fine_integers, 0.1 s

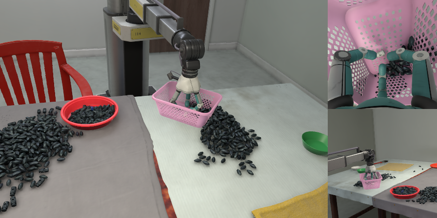R 839 -96 29, 0 0 -100, 8 100 1, 26, tips 0 -22 133, 16 10 132, -19 12 133. Camera 1637 -589 613, -76 38 -53, 42 91 5
83852,-9574,2896,1302,31352,80,2633,0,-2185,13262,1634,987,13150,-1940,1150,13267

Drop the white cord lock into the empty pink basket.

83852,-9574,2895,1303,31349,90,2965,0,-2243,13259,1920,1150,13173,-2047,1191,13269
